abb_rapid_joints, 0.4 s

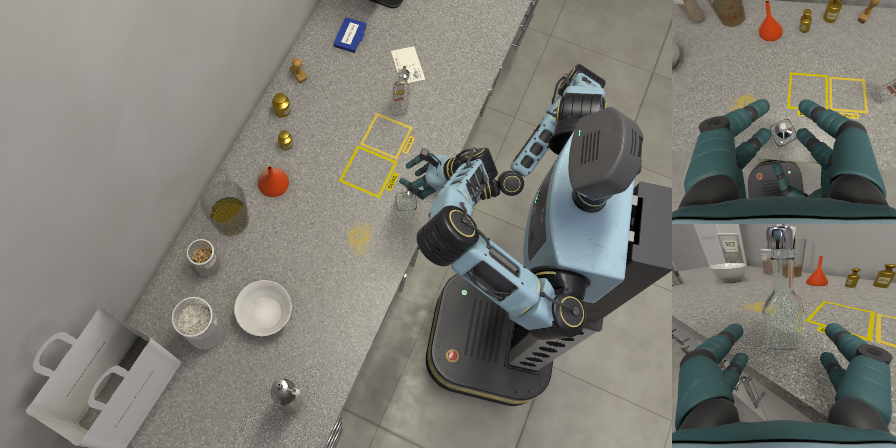R joints -15 54 -58 116 90 43 28, 350 -132 961, 91 37 -21, 37 -93 0, 85, tips 19 -50 131, 19 51 131, -19 51 131, -19 -51 131. L joints 116 -10 -115 109 64 -71 -149, 412 -106 1132, 67 -8 -74, -12 -99 0, 29, tips 19 23 131, 19 -23 131, -19 -23 131, -19 23 132. Torso joints 866. Camera 390 652 2669, 11 -36 -93, -97 -25 -2
T_ROB_R: MoveAbsJ [-15.4,53.5,-57.8,116.0,90.1,43.4,27.9], vmax, fine, tool0;
T_ROB_R: g_MoveTo 85.2;
T_ROB_R: Set_thumb [18.7,-50.4,131.5];
T_ROB_R: Set_index [18.6,51.0,131.2];
T_ROB_R: Set_middle [-18.6,50.9,131.3];
T_ROB_R: Set_ring [-18.6,-51.0,131.2];
T_ROB_L: MoveAbsJ [116.3,-9.6,-115.1,109.4,64.4,-71.2,-149.0], vmax, fine, tool0;
T_ROB_L: g_MoveTo 29.4;
T_ROB_L: Set_thumb [18.5,22.8,131.2];
T_ROB_L: Set_index [18.6,-22.8,131.4];
T_ROB_L: Set_middle [-18.6,-22.9,131.1];
T_ROB_L: Set_ring [-18.6,22.8,131.5];
Set_torso [865.7];

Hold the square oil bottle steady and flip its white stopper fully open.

T_ROB_R: MoveAbsJ [-11.4,48.9,-56.4,112.6,94.0,39.2,24.8], vmax, fine, tool0;
T_ROB_R: g_MoveTo 76.3;
T_ROB_R: Set_thumb [18.7,-46.4,131.5];
T_ROB_R: Set_index [18.6,46.0,131.2];
T_ROB_R: Set_middle [-18.6,46.9,131.3];
T_ROB_R: Set_ring [-18.6,-46.0,131.2];
T_ROB_L: MoveAbsJ [116.2,-9.6,-115.2,109.5,64.2,-71.2,-148.8], vmax, fine, tool0;
T_ROB_L: g_MoveTo 29.1;
T_ROB_L: Set_thumb [18.5,22.2,131.5];
T_ROB_L: Set_index [18.6,-22.3,131.5];
T_ROB_L: Set_middle [-18.6,-22.3,131.4];
T_ROB_L: Set_ring [-18.6,22.2,131.4];
